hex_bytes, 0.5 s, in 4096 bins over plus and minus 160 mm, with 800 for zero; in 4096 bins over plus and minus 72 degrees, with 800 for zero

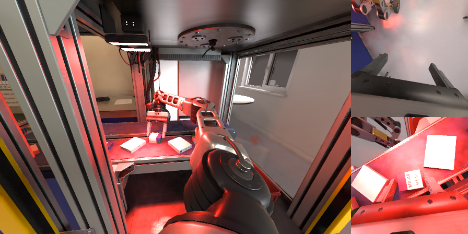R -101 304 531, -10 85 -52, -98 0 19, 71. L -406 133 -435, 0 100 0, -34 0 -94, 110. Base. Head -70 21. Camera 1242, 0 36 93, 100 0 0

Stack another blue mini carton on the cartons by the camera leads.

86A8236C47EA7F580456F800800800800800800000800800800800800
